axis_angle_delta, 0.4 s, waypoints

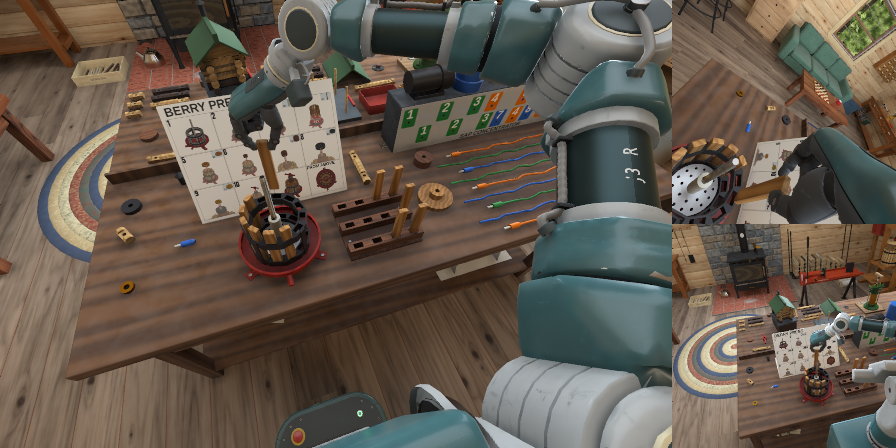R 575 -15 288, 11 -1 -99, 24 97 2, 8, tips 16 31 124, 15 63 125, 7 45 63, -10 42 56, -22 42 51. Base. Camera 124 -23 632, 55 -17 -82, -29 -96 0

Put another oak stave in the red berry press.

position: 0.0 0.0 -1.7; rotation: 0.65 -0.14 -0.75 0.5; gripper: 0.0; thumb: 0.1 1.0 -0.3; index: 0.1 -1.0 -0.3; middle: 0.0 0.0 0.0; ring: 0.0 -0.1 0.1; little: 0.1 -0.1 0.0
base: 0.0 0.0 0.0
